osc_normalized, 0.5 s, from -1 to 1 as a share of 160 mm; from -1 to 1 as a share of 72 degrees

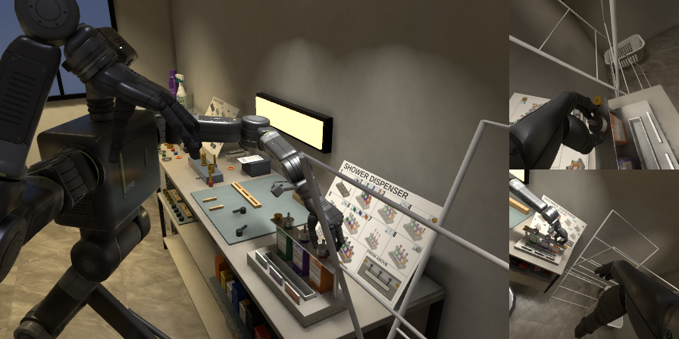R 323 -344 548, 0 0 -100, 89 45 0, 96, tips 15 -12 123, 21 106 124, 4 106 125, -13 107 122, -28 104 102. L 573 29 165, 1 0 -100, -85 53 0, 26, tips 17 -26 124, 24 -68 126, 5 -66 125, -10 -43 56, -22 -42 51. Base. Camera 596 -845 736, -21 90 -37, 98 22 -2

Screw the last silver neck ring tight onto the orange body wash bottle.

[0.000, 0.000, 0.000, 0.000, 0.000, 0.000, -1.00, 0.000, 0.000, 0.000, 0.000, 0.000, 0.000, 0.000, 0.000, 0.000, 0.000, 0.000, 0.000, 0.000, 0.000, 0.000, 0.003, -0.005, 0.000, -0.003, 0.000, -0.052, 0.78, 0.000, 0.000, 0.000, 0.000, 0.000, 0.000, 0.000, 0.000, 0.000, 0.000, 0.000, 0.000, 0.000, 0.000, 0.000, 0.000, 0.000, 0.000]
